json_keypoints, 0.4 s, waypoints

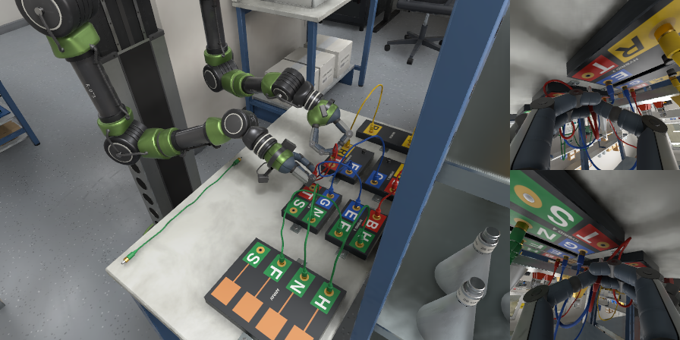R 589 -8 65, 61 44 -65, -72 66 -22, 0, tips 0 -6 129, 12 2 128, -12 13 131. L 587 104 65, 61 -45 -65, 72 66 22, 0, tips 0 6 128, 12 -1 128, -12 -13 131. Base. Camera 878 -567 689, -48 55 -69, 79 61 -7
{"right": {"points": [515.4, -61.3, 143.5, 596.0, -14.5, 67.3, 581.7, -1.3, 62.8], "thumb": [0.0, -5.8, 128.5], "index": [11.5, 1.6, 127.9], "middle": [-11.5, 13.3, 131.3]}, "left": {"points": [513.4, 157.3, 143.1, 593.9, 110.3, 66.8, 579.5, 97.2, 62.3], "thumb": [0.0, 6.1, 128.1], "index": [11.5, -1.1, 128.1], "middle": [-11.5, -12.6, 131.3]}, "base": [0.0, 0.0, 0.000]}

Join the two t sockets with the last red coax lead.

{"right": {"points": [510.9, -62.5, 127.2, 594.5, -14.3, 55.2, 580.1, -1.5, 49.8], "thumb": [0.0, -1.6, 127.6], "index": [11.5, -0.6, 126.4], "middle": [-11.5, -0.8, 121.2]}, "left": {"points": [508.4, 161.4, 125.6, 593.9, 111.4, 57.0, 579.8, 98.1, 52.0], "thumb": [0.0, 2.1, 128.1], "index": [11.5, 1.5, 126.2], "middle": [-11.5, 2.1, 120.5]}, "base": [0.0, 0.1, 0.000]}
